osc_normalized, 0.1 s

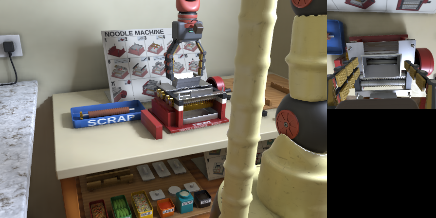R 569 30 145, -1 0 -100, 8 -100 0, 106. Camera -359 430 432, 87 -30 -38, -32 -95 0

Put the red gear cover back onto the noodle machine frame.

[0.000, 0.000, 0.030, 0.000, 0.000, 0.000, -0.61]
